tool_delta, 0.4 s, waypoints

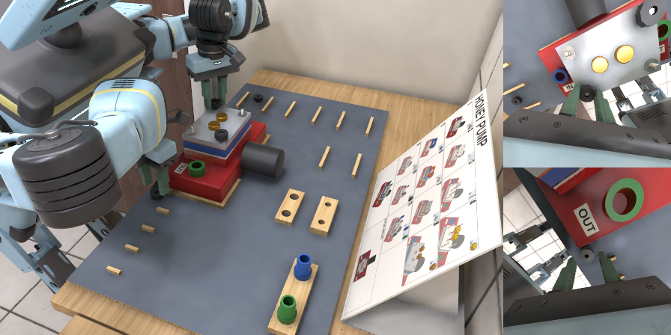R -199 577 667, 0 100 0, 80 0 -59, 42. L -81 484 865, 0 100 0, -86 1 -51, 27. Base. Camera 626, 1 62 78, 100 -1 0

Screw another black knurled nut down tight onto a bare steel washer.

R500500500 L500501500499500557494 B500500500
